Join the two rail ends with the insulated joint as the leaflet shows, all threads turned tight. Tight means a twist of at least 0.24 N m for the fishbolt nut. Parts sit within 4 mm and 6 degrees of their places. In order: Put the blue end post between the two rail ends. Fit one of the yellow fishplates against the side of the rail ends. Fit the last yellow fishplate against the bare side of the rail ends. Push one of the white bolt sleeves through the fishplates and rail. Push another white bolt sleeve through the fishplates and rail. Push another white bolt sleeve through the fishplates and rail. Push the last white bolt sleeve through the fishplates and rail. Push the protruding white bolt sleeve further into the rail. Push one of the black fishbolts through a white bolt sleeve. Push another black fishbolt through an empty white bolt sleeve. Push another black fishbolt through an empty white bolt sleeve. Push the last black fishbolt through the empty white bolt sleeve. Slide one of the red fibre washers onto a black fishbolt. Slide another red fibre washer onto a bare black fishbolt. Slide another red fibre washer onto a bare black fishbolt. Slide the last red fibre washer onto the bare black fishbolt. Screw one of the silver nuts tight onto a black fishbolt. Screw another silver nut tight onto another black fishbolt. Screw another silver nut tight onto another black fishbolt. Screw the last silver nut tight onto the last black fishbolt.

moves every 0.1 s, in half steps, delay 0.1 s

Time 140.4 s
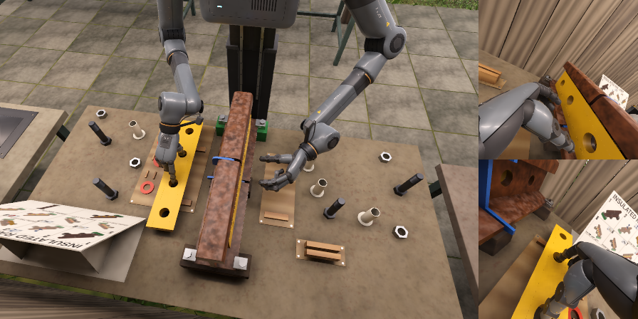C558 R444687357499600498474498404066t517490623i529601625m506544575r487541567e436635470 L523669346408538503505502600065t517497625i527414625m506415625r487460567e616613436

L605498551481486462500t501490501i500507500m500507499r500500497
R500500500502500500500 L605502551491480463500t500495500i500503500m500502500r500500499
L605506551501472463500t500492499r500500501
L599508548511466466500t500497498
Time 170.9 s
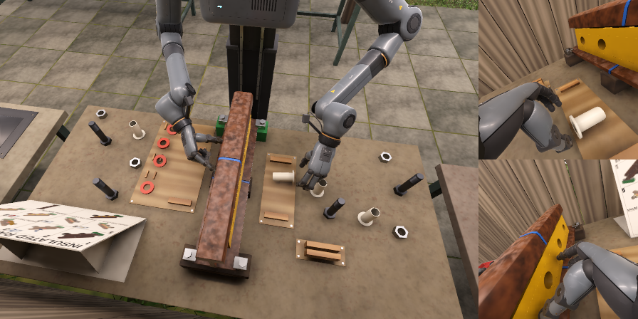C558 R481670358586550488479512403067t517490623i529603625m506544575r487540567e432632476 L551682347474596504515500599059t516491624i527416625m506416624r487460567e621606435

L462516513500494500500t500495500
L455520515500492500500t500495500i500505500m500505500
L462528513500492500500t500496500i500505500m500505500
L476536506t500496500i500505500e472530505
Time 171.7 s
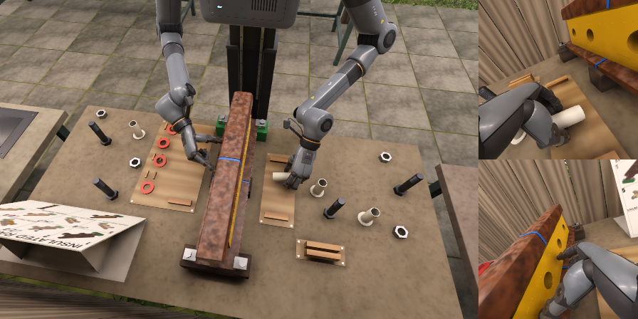C558 R481670358586550488479512403067t517490623i529603625m506544575r487540567e433632476 L540692350473596502509500600038t517481624i526428625m506427624r487460567e611619439

L500500500t500496500i500505500m500504500
Lt500496500i500505500m500504500
Lt500496500i500505500m500504500
Lt501500500i500501500m500504500
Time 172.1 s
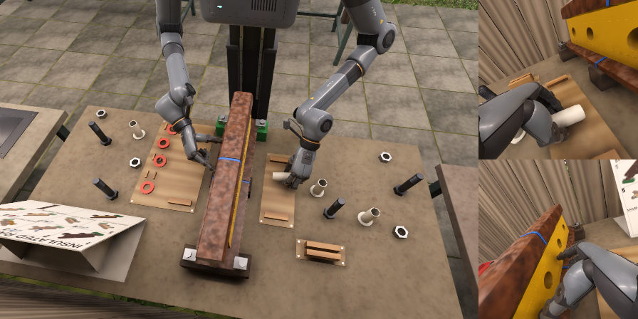C558 R481670358586550488479512403067t517490623i529603625m506544575r487540567e433632476 L540692350473596502509500600028t517477624i525433625m506432624r487460567e610619439

Lm500504500
Li500499500m500504501
Lm500505500
L500498500t500494499i500503499m500501499r500500499
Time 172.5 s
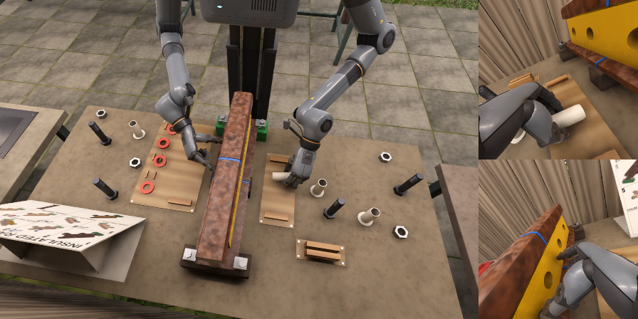C558 R481670358586550488479512403067t517490623i529603625m506544575r487540567e432632476 L540692350473596502509500600028t518479624i525433625m506436625r487460567e610619439

L500486500t500486497i499507498m500503497r500500497
L500472500t501480495i499510497m500506496
L500464500t501481495m500507497r500500497
L500466500m500508498r500500497
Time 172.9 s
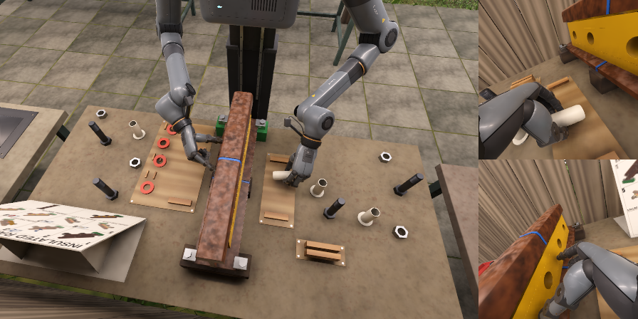C558 R481670358586550488479512403067t517490623i529603625m506544575r487540567e432632476 L540688350473596502509500600024t517475623i525434624m506436624r487460564e612617439

L500480500t502483496i499510498r500500497
Lr500500497
Lm500508497r500500497
hold
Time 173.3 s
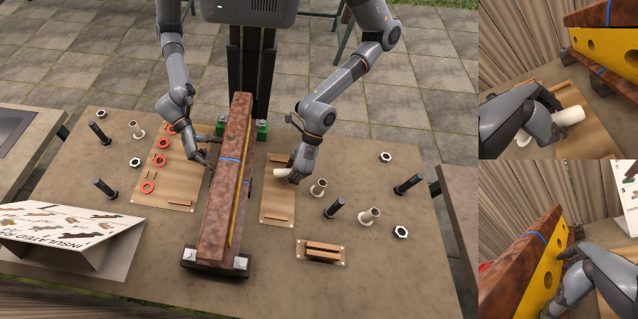C558 R481670358586550488479512403067t517490623i529603625m506544575r487540567e432632476 L541685350473596502509500600024t516475623i525434625m506436624r487460561e613616439

L498498500r500499497
L494492500500500502500
L485482502500502506500
L470466503501504511500
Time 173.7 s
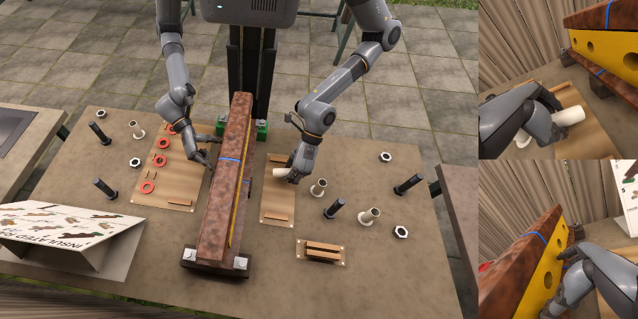C558 R481670358586550488479512403067t517490623i529603625m506544575r487540567e432632476 L539683350471596503509500600024t516475623i525434625m506436624r487459557e613616439

L456452503502504517500r500499499
L447446505503504519500
L445446505503506519500e505494481
L447458505502506517500e499500481
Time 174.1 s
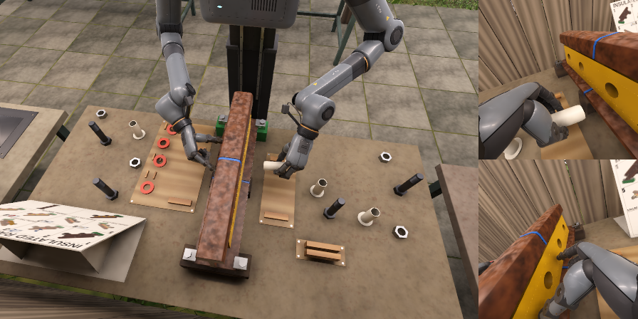C558 R481670358586550488479512403067t517490623i529603625m506544575r487540567e432632476 L530674351461592505512500599024t517475623i525434625m506436624r487458557e614615437

L451474506501504513500e489512487
L460490504
L470498505
L483502504
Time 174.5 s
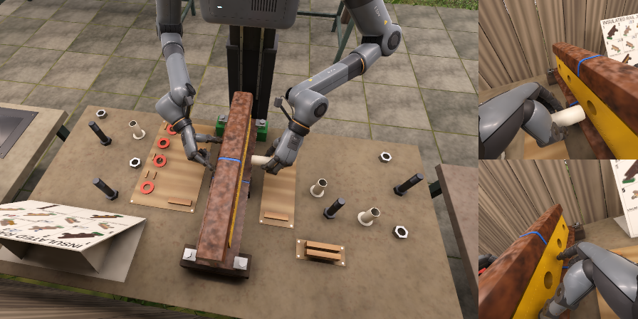C558 R481670358586550488479512403067t517490623i529603625m506544575r487540567e433633476 L520669352454589507515500599024t517475623i525434625m506436624r487458557e612617434

hold
hold
hold
L492500500500500502500
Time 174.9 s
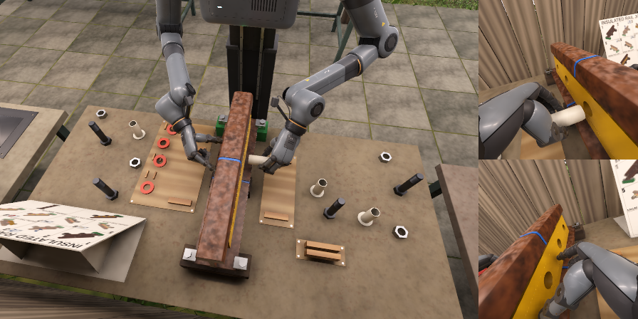C558 R481670358586550488479512403067t517490623i529603625m506544575r487540567e433633476 L518669352454589507515500599024t517475623i525434625m506436624r487458557e611619434

L482500499
L477500500
L479500503
L483500504t503483496i499510497r500499500
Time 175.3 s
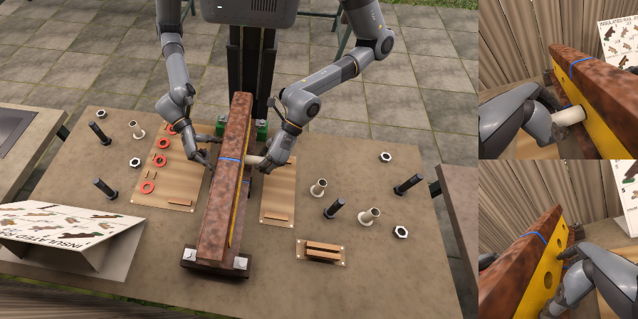C558 R481670358586550488479512403067t517490623i529603625m506544575r487540567e433633476 L515669352454588506515500599024t517475623i525434625m506436624r487458557e609621433

L489500503
L493500502
hold
hold
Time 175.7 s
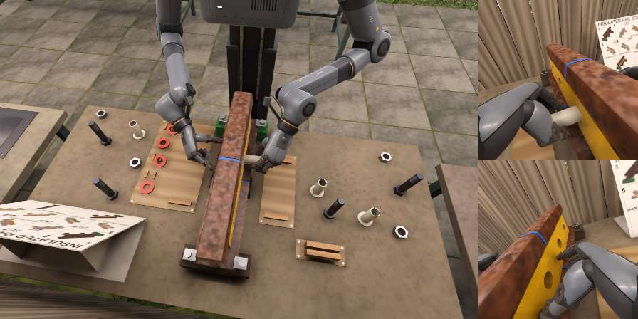C558 R481670358586550488479512403067t517490623i529603625m506544575r487540567e433633476 L512669353454588506515500599024t517476623i525434625m506436624r486457557e606622433

hold
L496500501
L489500501
L481500501
L477500502
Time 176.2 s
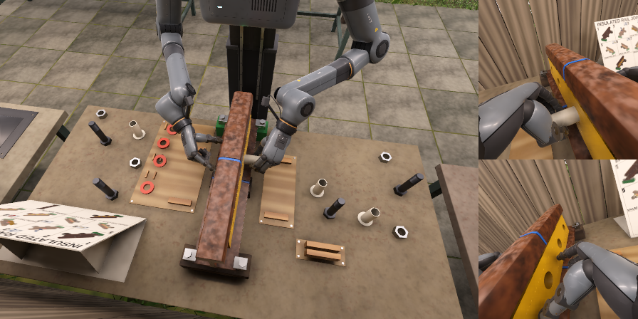C558 R481670358586550488479512403067t517490623i529603625m506544575r487540567e433633476 L510669353454588506515500599024t517476623i525434625m506436624r486457557e605624433

L479500503
L485500502
hold
hold
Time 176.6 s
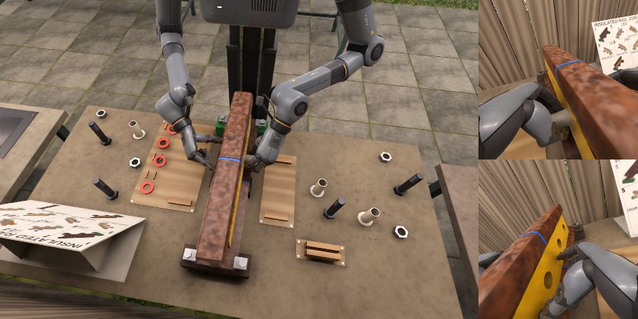C558 R481670358586550488479512403067t517490623i529603625m506544575r487540567e433633476 L507669354454588506515501599024t517476623i525435625m506436624r486457557e603625433

hold
L500500500t501491499i500505499m500504499
Lt499500500i500501500m500501500
Lt500501500i500499500m500499500
Lt500501500i500498500m500498500
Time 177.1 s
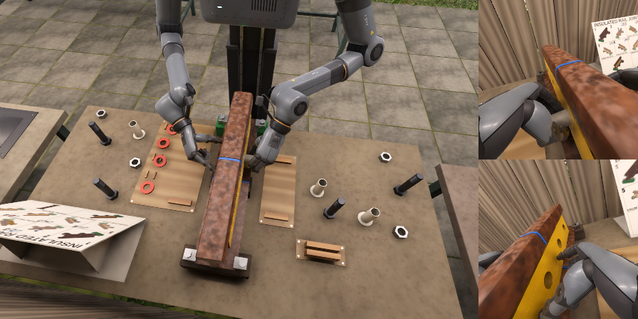C558 R481670358586550488479512403067t517490623i529603625m506544575r487540567e433633476 L507669354454588506515501599025t517477624i525434625m506436624r486457557e602625433

Lt501501500i500497500m500497500
Lt500502500i500497500m500497500
Lt500505500i501494500m500492500r500501504
Lt500504500r500501505
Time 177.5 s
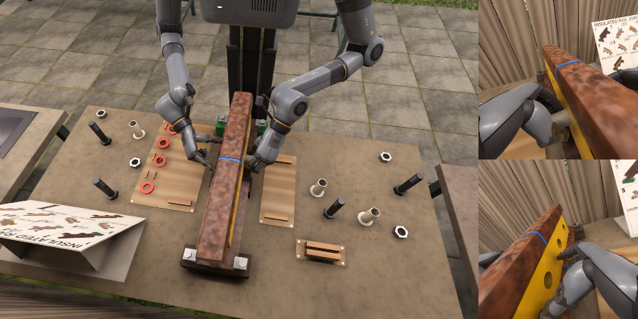C558 R481670358586550488479512403067t517490623i529603625m506544575r487540567e433633476 L507669354454588506515500599030t517479624i525431625m506433625r486457557e602625433

Lt500501500r500501505
Lt500499500r500501505
L500496500r500501505
L502488500r500501504
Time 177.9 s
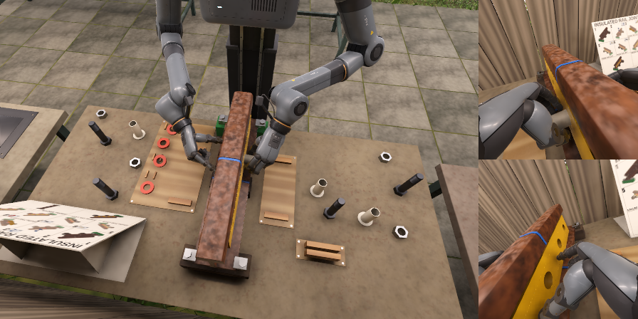C558 R481670358586550488479512403067t517490623i529603625m506544575r487540567e433633476 L507669354454588506515500599039t517481624i526426625m506426625r487459563e602625433

L502476499
L504464499
L504462499r500500501
L502470500
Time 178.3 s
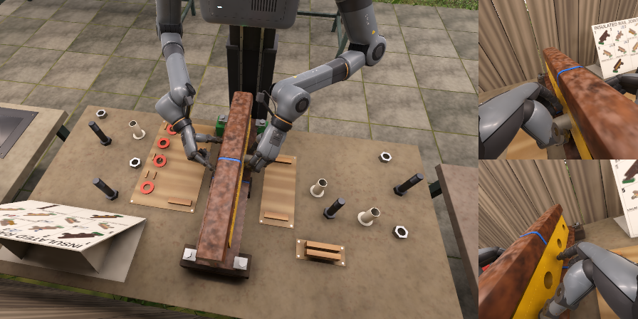C558 R481670358586550488479512403067t517490623i529603625m506544575r487540567e433633476 L508665354454588506515501599038t517481624i526426625m506426625r487460566e604624432

L502482500e509490490
Le508492492
L500498500
hold
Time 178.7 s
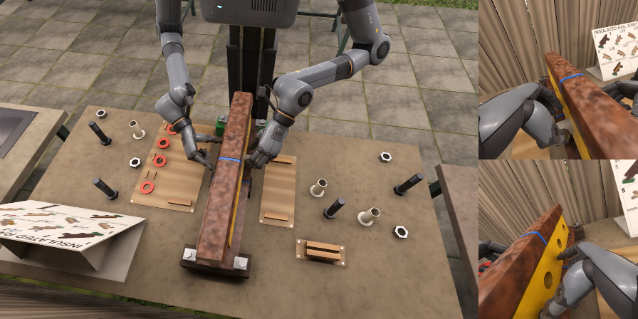C558 R481670358586550488479512403067t517490623i529603625m506544575r487540567e433632476 L508660354454589506515500599038t517481624i526426625m506426625r487460567e605623430

hold
L509500498501498504500t500495500i499506500m500505500
L521500497501494511500
L540502496502488517500t500495500i499506500m500505500
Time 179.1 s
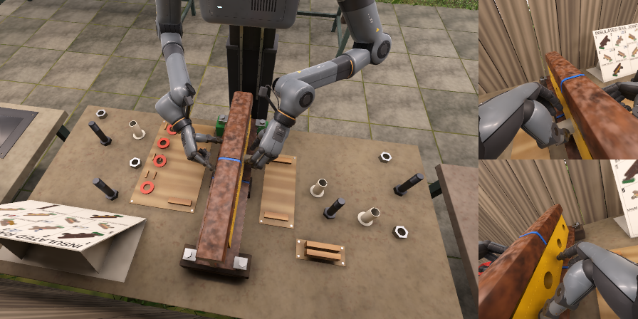C558 R481670358586550488479512403067t517490623i529603625m506544575r487540567e432633476 L510660353451587506513500599031t517478624i526430625m506430625r487460567e607622432

L555502495501484521500t500495500i500505500m500505500
L555506495501484521500t500496500m500504500
L544510497501486519500t500499500m500501500
L525522498501490513500t500493499i500504499m500503499r500500499
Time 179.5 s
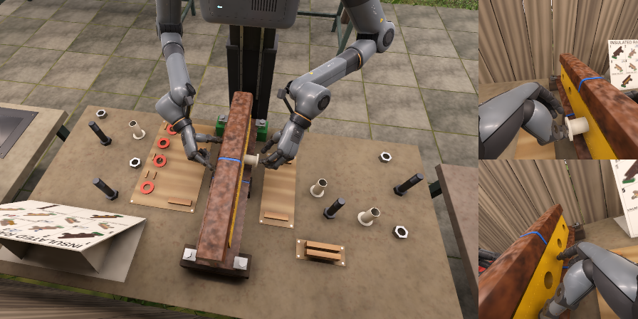C558 R481670358586550488479512403067t517490623i529603625m506544575r487540567e432633476 L520661352438578501501500600022t517473624i525435625m506434625r487460567e611618443

L509534498500494506500t500499500i500501500m500501500r500501500
L496538499t500494499i500502499m500503499r500500499
L487534501t500501500i500498500m500500501r500500501
L479522503
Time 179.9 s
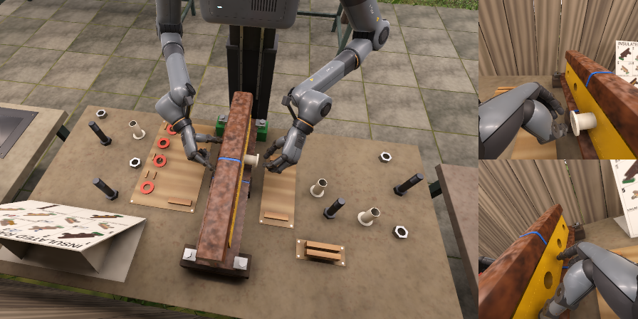C558 R481670358586550488479512403067t517490623i529603625m506544575r487540567e432633476 L521667352436576499499500600017t517470623i525437624m506436624r487460566e608620446

L472510505
L470502505500500500500
L472500505
L476500504
